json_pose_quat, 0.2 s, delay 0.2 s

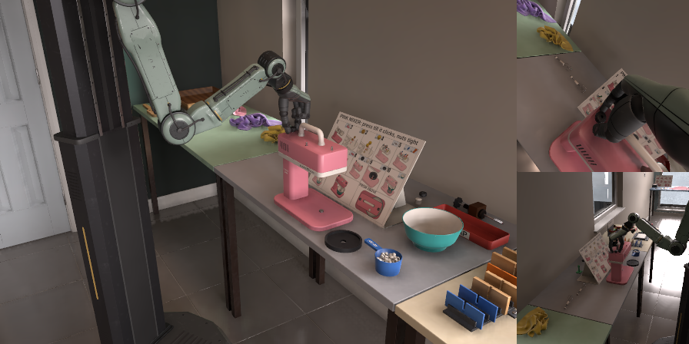R 343 426 1071, 1 0 -100, 20 98 0, 16, tips 19 31 149, 21 80 150, 8 53 82, -13 49 74. Base. Camera 1038 -950 1549, -48 79 -39, 86 51 -3
{"arm": {"position": [0.343, 0.426, 1.071], "rotation": [0.004, 0.101, 0.995, -0.002], "gripper": 0.016, "thumb": [0.019, 0.031, 0.149], "index": [0.021, 0.080, 0.150], "middle": [0.008, 0.053, 0.082], "ring": [-0.013, 0.049, 0.074]}, "base": [0.000, 0.000, 0.000]}

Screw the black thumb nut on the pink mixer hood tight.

{"arm": {"position": [0.343, 0.427, 1.071], "rotation": [0.000, -0.215, 0.977, 0.002], "gripper": 0.005, "thumb": [0.021, 0.043, 0.146], "index": [0.022, 0.070, 0.148], "middle": [0.008, 0.052, 0.088], "ring": [-0.013, 0.048, 0.078]}}
